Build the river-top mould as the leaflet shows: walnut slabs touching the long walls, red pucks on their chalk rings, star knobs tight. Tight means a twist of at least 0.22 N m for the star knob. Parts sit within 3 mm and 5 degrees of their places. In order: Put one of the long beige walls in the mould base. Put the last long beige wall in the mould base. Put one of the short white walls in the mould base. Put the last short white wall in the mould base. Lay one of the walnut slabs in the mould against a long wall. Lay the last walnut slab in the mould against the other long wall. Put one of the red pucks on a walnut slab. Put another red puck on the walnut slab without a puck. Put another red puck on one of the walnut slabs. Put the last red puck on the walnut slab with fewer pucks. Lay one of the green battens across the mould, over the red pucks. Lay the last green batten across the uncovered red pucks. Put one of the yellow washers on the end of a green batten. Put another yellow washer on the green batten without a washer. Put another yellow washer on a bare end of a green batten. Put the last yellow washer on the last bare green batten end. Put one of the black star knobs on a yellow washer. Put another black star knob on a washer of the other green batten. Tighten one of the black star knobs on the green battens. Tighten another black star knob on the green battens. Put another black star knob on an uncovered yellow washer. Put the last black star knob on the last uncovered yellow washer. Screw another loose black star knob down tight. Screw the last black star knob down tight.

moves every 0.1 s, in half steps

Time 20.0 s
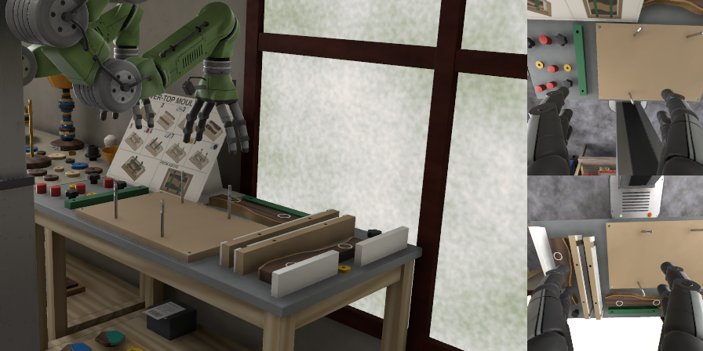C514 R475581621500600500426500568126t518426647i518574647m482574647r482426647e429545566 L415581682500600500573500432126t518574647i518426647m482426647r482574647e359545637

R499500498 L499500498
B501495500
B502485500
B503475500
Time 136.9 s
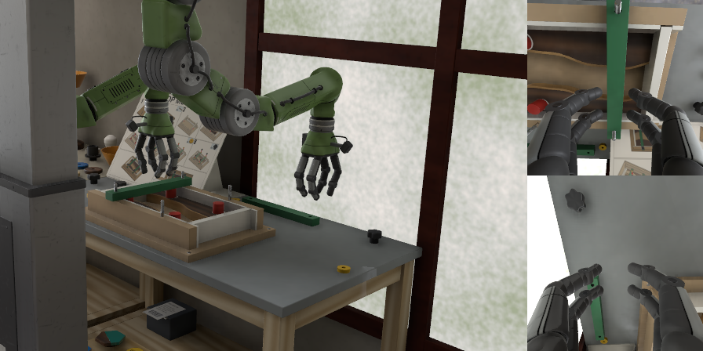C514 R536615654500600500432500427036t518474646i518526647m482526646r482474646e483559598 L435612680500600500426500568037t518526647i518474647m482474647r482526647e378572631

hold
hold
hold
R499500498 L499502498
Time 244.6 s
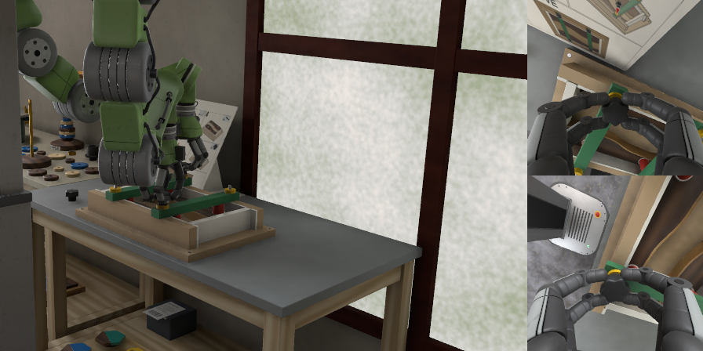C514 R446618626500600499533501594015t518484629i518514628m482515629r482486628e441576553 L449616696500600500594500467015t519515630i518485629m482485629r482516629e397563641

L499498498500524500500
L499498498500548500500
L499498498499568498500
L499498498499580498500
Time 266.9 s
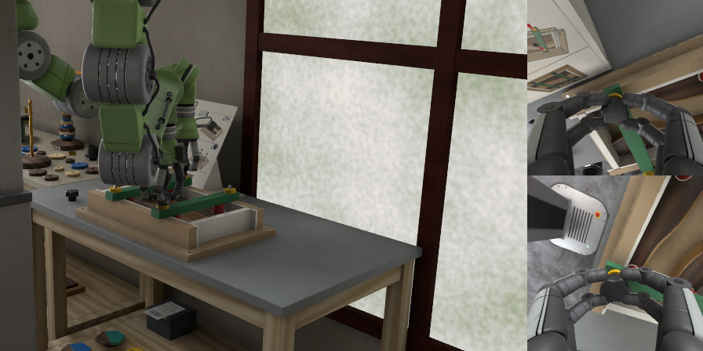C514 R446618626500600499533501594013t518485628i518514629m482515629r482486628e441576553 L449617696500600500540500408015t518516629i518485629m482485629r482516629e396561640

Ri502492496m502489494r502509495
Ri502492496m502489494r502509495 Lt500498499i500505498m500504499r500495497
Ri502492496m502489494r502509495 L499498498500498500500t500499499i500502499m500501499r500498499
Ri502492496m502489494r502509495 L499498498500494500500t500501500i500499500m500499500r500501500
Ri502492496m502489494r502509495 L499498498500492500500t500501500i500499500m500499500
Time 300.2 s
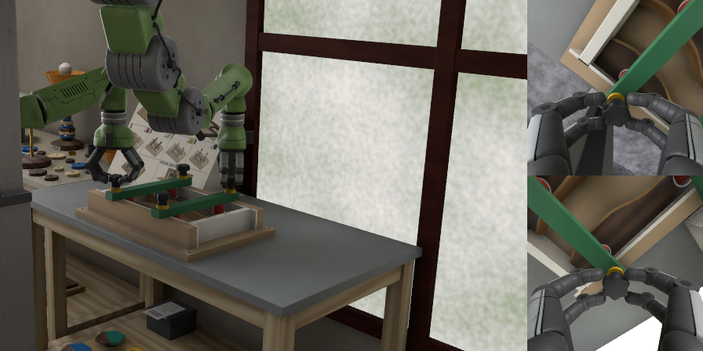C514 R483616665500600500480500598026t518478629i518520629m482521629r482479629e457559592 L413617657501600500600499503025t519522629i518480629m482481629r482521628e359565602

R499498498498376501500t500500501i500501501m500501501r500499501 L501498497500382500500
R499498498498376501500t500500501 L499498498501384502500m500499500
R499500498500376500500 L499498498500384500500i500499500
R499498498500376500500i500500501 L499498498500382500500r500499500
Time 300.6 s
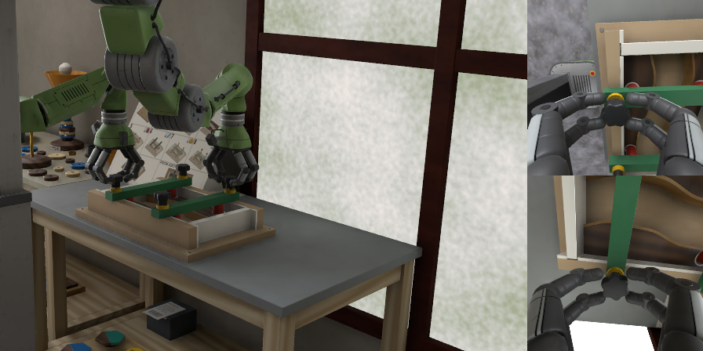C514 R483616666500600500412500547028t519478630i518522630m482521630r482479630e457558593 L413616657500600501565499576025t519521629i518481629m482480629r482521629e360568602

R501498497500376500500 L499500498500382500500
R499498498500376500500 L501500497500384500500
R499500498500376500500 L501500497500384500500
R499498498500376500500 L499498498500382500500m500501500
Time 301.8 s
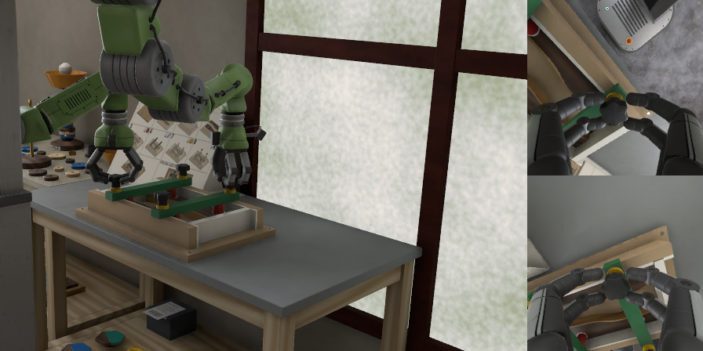C514 R482616666500600500554500416028t519478631i518522631m482521630r482478630e457553592 L413616657500600500402500479025t519521629i518480629m482480629r482520628e361576604

R501498497500376500500 L499498498500384500500
R499500498500376500500 L499498498500384500500
R499498498500382500500 L499500498500388500500
R499498498500412500500 L499500498500416500500
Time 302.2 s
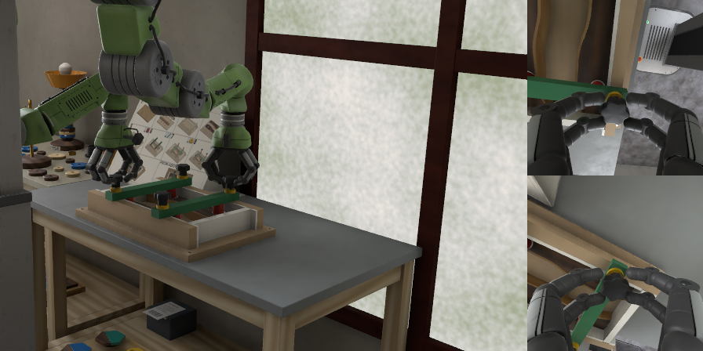C514 R483616666500600500599500487028t519478631i518522631m482521630r482478630e457550592 L413616657500600500448500414026t519521629i518480629m482481629r482520628e362577604

R499498498500448500500t500503500i500497500m500498501r500502501 L499498498500448500500t500498502i500501501m500501502r500500502
Rt500509500i500491500m500492501r500508501 Lt500492502i500507501m500506502r500494502
R499496498500498500500t500502500i500497500m500497500r500503500 L499498498500498500500t500498501i500502501m500501501r500498501
R501498497500506500500t500502498i500495497m500495497r500505497 L499500498500508500500t500498498i500504498m500503498r500497498
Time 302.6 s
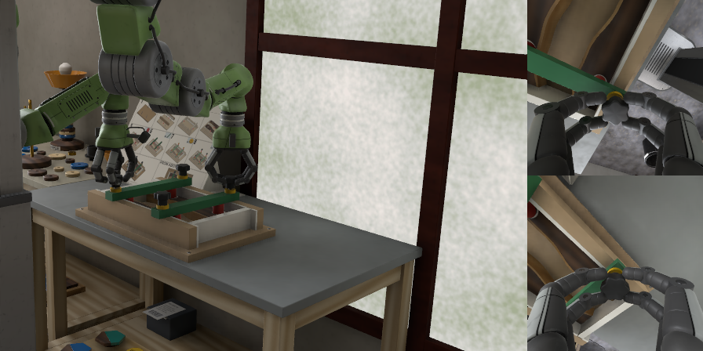C514 R482616666500600500600500509018t519483631i518517631m482518631r482482631e457550593 L413616657500600500469500405021t519518631i518481631m482483631r482517630e362577605

R501498497502508499500t500505496i500491494m500491494r500509494 L499500498500510500500t500496496i500508495m500506496r500494496
R499498498502514499500t500509495i500486492m500486492r500514492 L499500498500512500500i500507496m500505497r500495497
R499496498500524500500m500489495r500512494 L499498498500524500500i500507497m500505498r500495498
R499496498500562500500t500506497i500491496m500492496r500509496 L499498498500562500500t499495498i500507497m500505498r500495498
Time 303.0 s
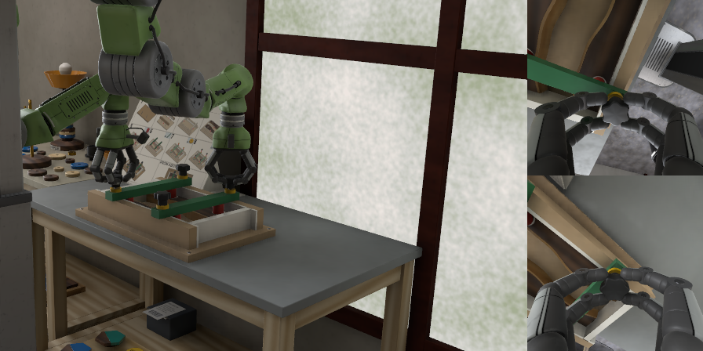C514 R483616665500600500600500499014t519484629i518515629m482515629r482485629e457550592 L413616657500600499459499409019t519517629i518483629m482485629r482515628e362577605

R499496498500600500500t500504498i500494497m500494498r500506497 L499498498500600500500
R499496498502620499500t500505498i500493497m500493497r500507497 L498498496502620499500t500495497i500508496m500505497r500495497
R499496498500624500500t500506497i500491495m500492496r500509496 L498498496500624500500t500494496i500510495m500507496r500493496
R499496498500626500500t500507496i500490494m500490495r500511495 L499498498500626500500t500493496i500511494m500508495r500492496
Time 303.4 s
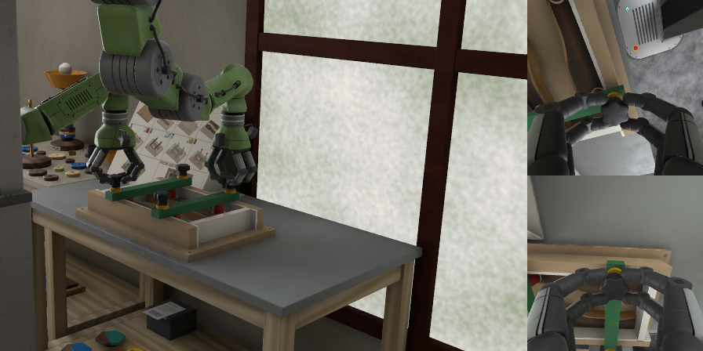C514 R483616665500600500571500430015t519484630i518515629m482515629r482484629e457553592 L413616657499600500407499463018t518517629i518483629m482485629r482514628e361576604

R499496498500626500500i500489494r500511494 L498498496500626500500i500512494m500509495
R499496498502626499500m500489494 L498498496500626500500
R499496498500626500500 L497498497500626500500
R499496498500626500500 L497498497500626500500
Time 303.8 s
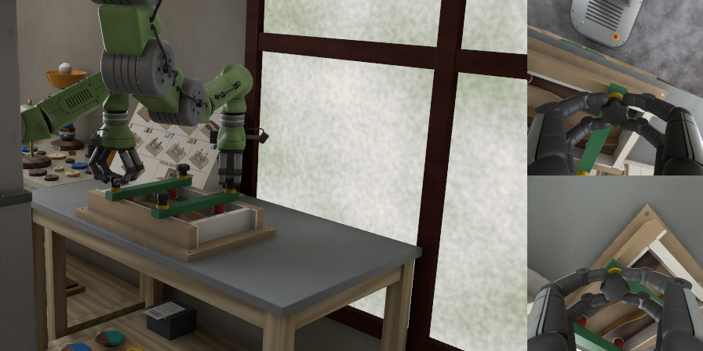C514 R482616665500600500490500400014t519485629i518515629m482515629r482485629e457555592 L413617657499600500413499549017t518516629i518483629m482486628r482514628e361574604

R501496497500626500500 L497498497500626500500
R501496497500626500500 L497498497500626500500
R501496497500626500500 L497498497500626500500
R501496497500626500500 L495498498500626500500
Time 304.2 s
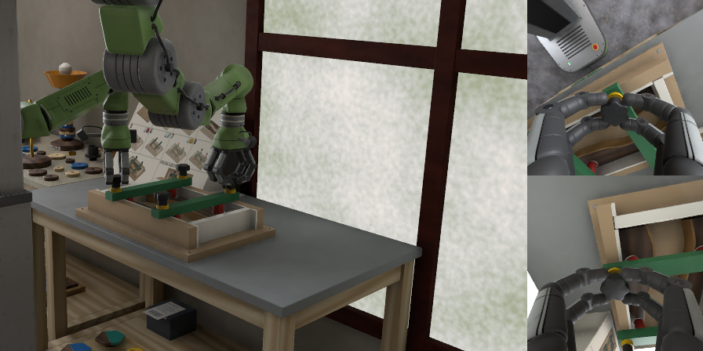C514 R482616665500600500417500445014t519485629i518515629m482515629r482485629e457557592 L413617657500600500483500599017t518516629i518483629m482486628r482514628e360572603

R501496497500626500500 L495498498502624499500
R501496497500626500500 L495498498502624499500
R499496498500626500500 L496498500500626500500
R499496498500626500500 L496498500500626500500
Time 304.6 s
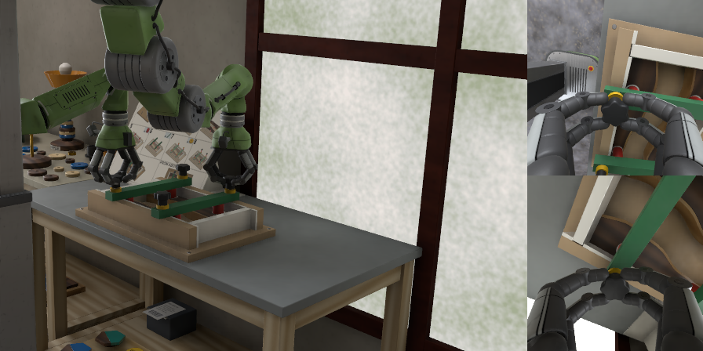C514 R482616666500600500405500530014t519485629i518515629m482515629r482485629e457558592 L413617657500600500566500575017t518516629i518484629m482486628r482514628e360569603

R501496497500626500500 L496498500500626500500
R501496497500626500500 L496498500499626498500
R501496497500626500500 L496498502499626498500t500493496m500508497
R499496498500626500500 L496498502502624499500
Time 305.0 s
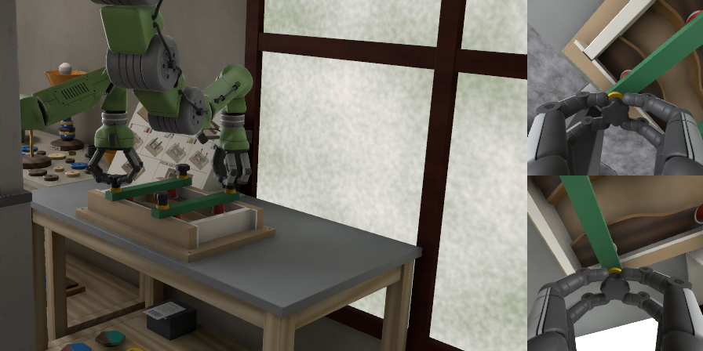C514 R482616666500600500463500593014t519485629i518515629m482515629r482485629e457559593 L413617657500600499600500496017t518517629i518484629m482486628r482514628e359566602

R499496498500624500500 L496498502502624499500
R499496498502624499500 L498498501500626500500
R499496498502620499500 L498498501500620500500
R499496498500592500500 L498498501500592500500
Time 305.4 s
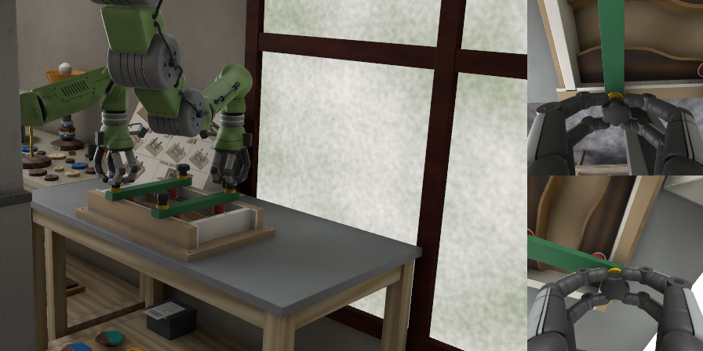C514 R483616666500600500547500588013t519485629i518514629m482515629r482485629e457560593 L413617657500600500561500421017t518517629i518484629m482487628r482515628e359562602

R499496498500558500500 L500498500500558500500
R499496498500528500500t500505497i500491495m500492496r500508496 L499498498500528500500
Rt500503498i500493496m500494498r500506497
Lt500494496i499508495m499505498r499495498
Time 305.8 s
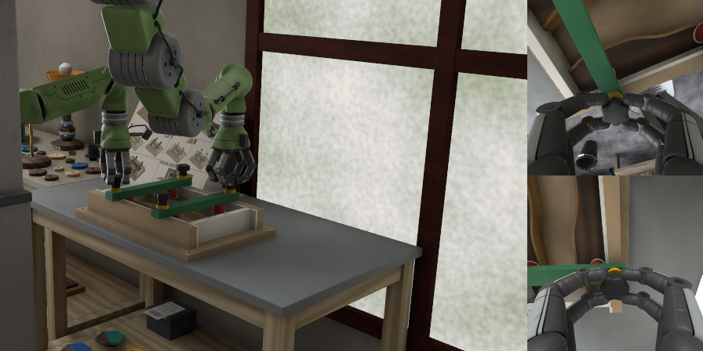C514 R483616666500600500569500572014t519485629i518514629m482515629r482485629e457560593 L413617657500600499538500408017t518517629i518484629m482487629r482514628e359561602

Lt500495497i499506497m499502499r499497499
Ri500494496
Lm499503499
hold
R499494498
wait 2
R499494498502498499500i500495497m500495497r500505497 L498498501501498497500t500496498i499505497m499503499r499497499
R499494498502496499500t500501499i500498499m500498499r500502499 L498498501501494497500t500499499i500502499m500501500r500499500
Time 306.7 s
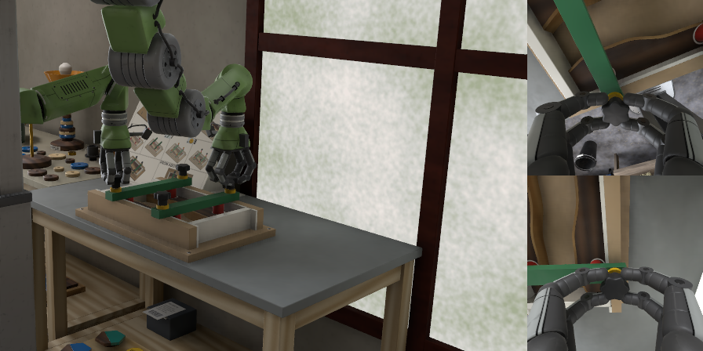C514 R483616666500600500568500573015t519484629i518515629m482515630r482484630e457560593 L413617657501600500539499408018t518518629i518484629m482486629r482515628e359561602

R499494498500494500500t500499500i500501500m500501500r500499500 L499498498500492500500t500501500i500499500m500499500r500501500
R499496498500492500500t500498500i500501500m500501500r500499500 L499498498500492500500r500501500
R499496498500484500500t500498500i500501500m500502500r500498500 L499500498500486500500t500501500i500498500m500498500r500502500
R498498496500470500500t500498500i500502500m500502500r500498500 L499500498500472500500t500502500i500497500m500497500r500503500
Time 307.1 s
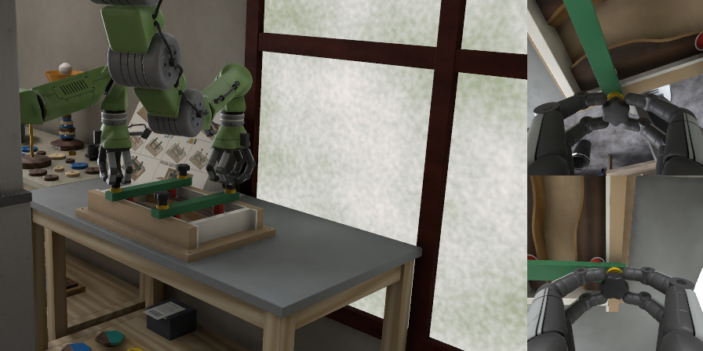C514 R483616666500600500561500579019t519482629i518517630m482517630r482482630e457560593 L413617657500600500547499412022t518520630i518482629m482484629r482517629e359562602

R498498496500436500500t500496500i500504499m500504500r500497499 L499498498500434500500t500503499i500497500m500496500r500503500
R500500496500400500500t500497500 L499498498500398500500i500497500r500503500
R501500497498380501500i500502500 L499500498500380500500i500499500m500499500
R499500498498374501500i500501501r500499501 L499500498500376500500i500501500
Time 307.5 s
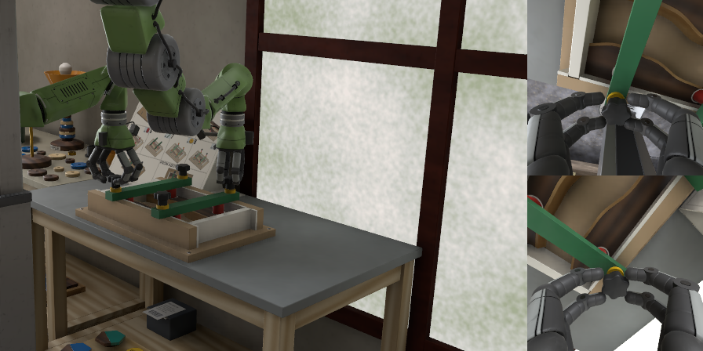C514 R483616666500600500496500600026t519479629i518520629m482521630r482479629e457560593 L413617657501600500593499463027t518522629i518479629m482481629r482520629e359564602

R499500498500374500500t500499501i500501501m500501500r500499501 L499498498500374500500r500499500
R499500498500374500500i500501501 L499498498500374500500r500499500
R499498498500376500500 L499498498500374500500t500499500
R499498498500376500500 L499500498500374500500
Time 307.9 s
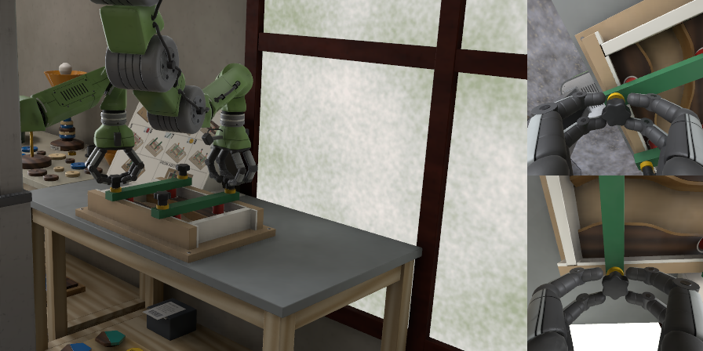C514 R483616666500600500420500561028t519478630i518521631m482521630r482479630e457559593 L413617657501600500587499549026t518522629i518480629m482481629r482520629e359567602

R498498496500376500500 L499500498500376500500
R499498498500374500500t499500500 L499500498500376500500
R499498498500374500500 L499498498500374500500
R499500498500374500500 L499498498500374500500
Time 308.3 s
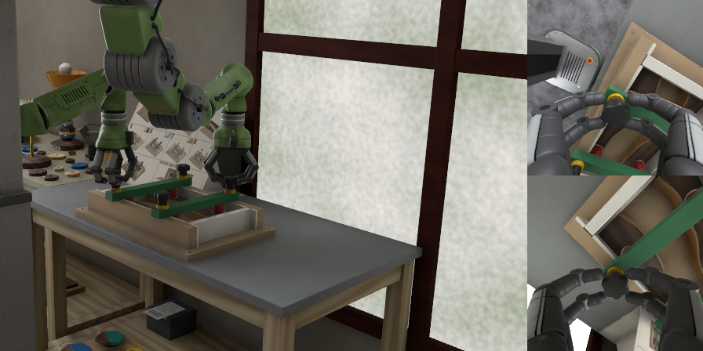C514 R483616665500600500403500477028t518478630i518521631m482521630r482479630e457557593 L413616657500600501517499598025t518521629i518480629m482481629r482520629e360570602

R498500496500374500500 L500498500500374500500
R499496498502376499500 L500500500500376500500
R499498498500376500500 L499500498500376500500
R499498498499374498500 L499500498500374500500
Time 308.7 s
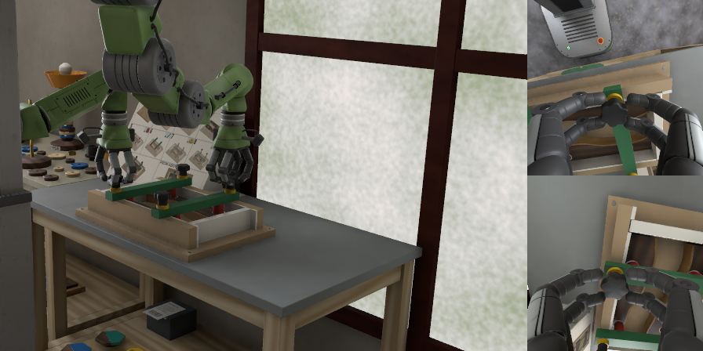C514 R483616665500600500456499410028t518478630i518521631m482522630r482479630e457556592 L413617657499600501435499576025t518521629i518480629m482480629r482519629e360573603

R499498498499374498500 L499498498499374498500
R499498498500376500500 L499500498499374498500m500502499
R499498498500374500500 L499500498500374500500
R501500497500374500500 L499498498500376500500
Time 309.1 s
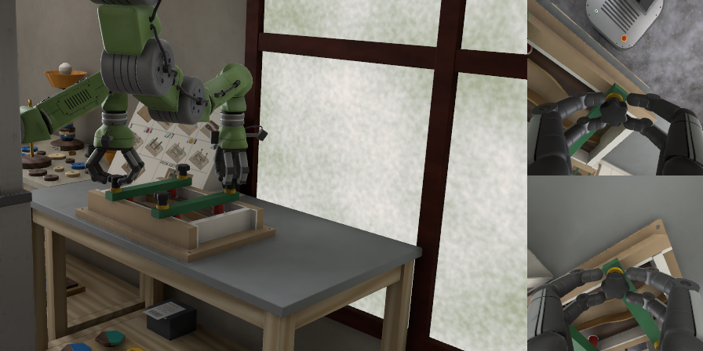C514 R483616666500600500543500409028t518478630i518521631m482522630r482479630e457554593 L413617657499600500400499497025t518521629i518480629m482481629r482519629e361575604

R499500498500374500500e500482500 L499498498500376500500
R499498498500376500500 L499500498499376498500
R499498498500376500500 L499500498499376498500
R499498498500382500500 L499498498500380500500m500500501
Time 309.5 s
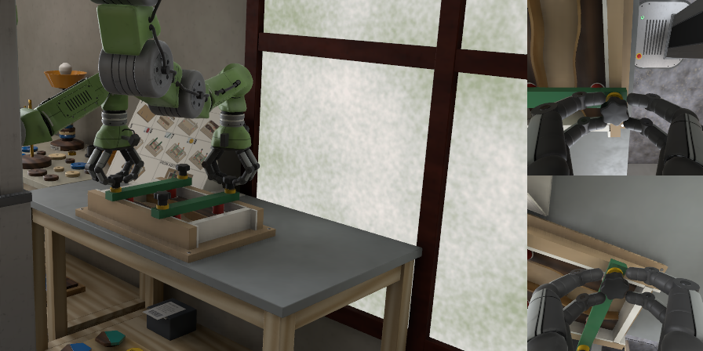C514 R483616666500600500597500475028t518478630i518521631m482522630r482479630e457551592 L413617657500600500438500422025t518521629i518480629m482482629r482519629e361577604

R499498498500412500500 L499498498500412500500
R499498498500446500500t500503500i500497500m500498500r500502500 L499498498500446500500t500497502i500498501m500501502r500499502
Rt500509500i500492500m500492500r500508500 Lt500492502m500503501r500494502
R499498498500498500500t500503500i500497500m500497500r500503500 L499500498500498500500t500490501m500504500r500491501
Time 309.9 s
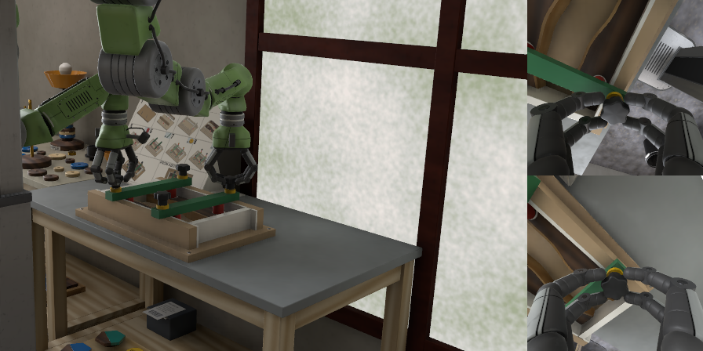C514 R482616666500600500600500508018t518483631i518517631m482518630r482482631e457549592 L413617657500600499468499405023t518518631i518479630m482483630r482516631e362577604

R501498497500508500500t500502499i500496498m500496498r500504498 L499500498500508500500t500501500i500499501m500505500r500495500
R501500497500510500500t500504497i500492495m500492495r500509495 L500500500500510500500t500500499i500502500m500503499r500498499
R499500498500512500500t500507496i500488493m500489494r500511494 L501500502500514500500t500496497i500508497m500509496r500494496
R499498498500524500500t500507495m500489494r500511494 L500500500500524500500t500493496i500511495m500510494r500490494
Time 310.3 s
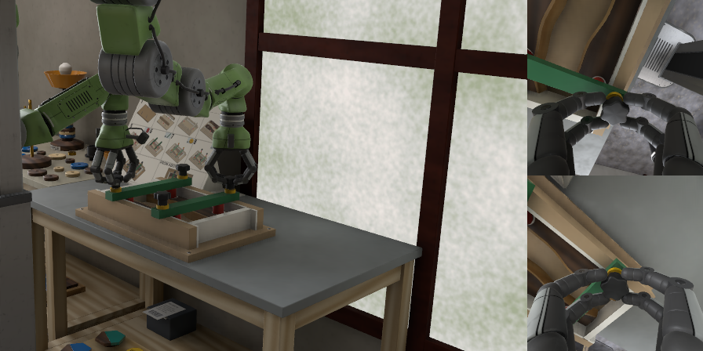C514 R483616665500600500600500500016t518484629i518516629m482516629r482484629e457550593 L413617657500600499460499408020t518517630i518481629m482486630r482514630e362577604

R499496498502562499500t500507496i500489494m500490495 L499500498502562499500t500492496i500511495m500510494r500489494
R499496498502594499500m500490495 L499498498502594499500t500491495i500510495m500511494r500488493
R499494498502588499500i500489494r500511494 L499498498500588500500i500511495m500512494r500488493
R499494498501562502500 L499498498500562500500
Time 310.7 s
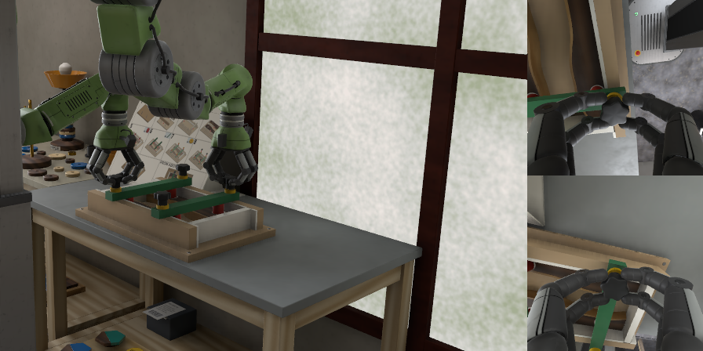C514 R482616665500600500586500448015t518484629i518515629m482515629r482485629e457551592 L413617657500600499419500442018t518516630i518482629m482486629r482513629e361577604

R499494498501546502500 L499498498500546500500t500493497i500509496m500510495r500491495
R499494498500542500500 L499498498500542500500t500495497i500507497m500508496r500493496
R499494498502540499500 L499498498500542500500
R499494498502546499500 L499498498500546500500
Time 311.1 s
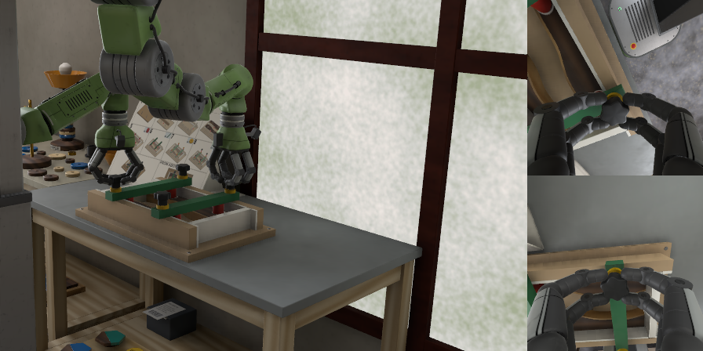C514 R482616665500600500566500425015t518484629i518515629m482515629r482485629e457552592 L413617657500600499405500469019t518516630i518482629m482486629r482513629e361576604

R501496497500574500500 L498498496502574499500
R501496497500598500500 L498498496502598499500
R501494497500588500500 L498498496500588500500t500494497i500508496r500492495
R501494497502564499500 L498498496501562502500t500493497i500510496m500511495r500490495
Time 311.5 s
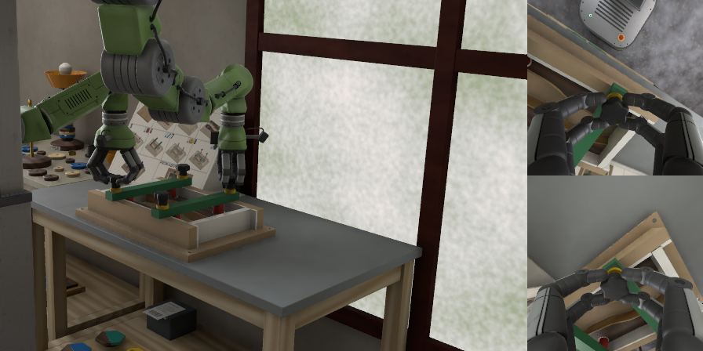C514 R482616665499600500514500401015t518484629i518515629m482515629r482485629e457554592 L413617657500600500404500526019t518516629i518482629m482486629r482513629e361575604

R501494497502546499500 L498498496501546502500t500492496i500512494m500512493r500489493
R501494497499542498500 L498498496502542499500m500513493r500488493
R501496497500542500500 L498498496500542500500
R501496497500542500500 L498498496500542500500
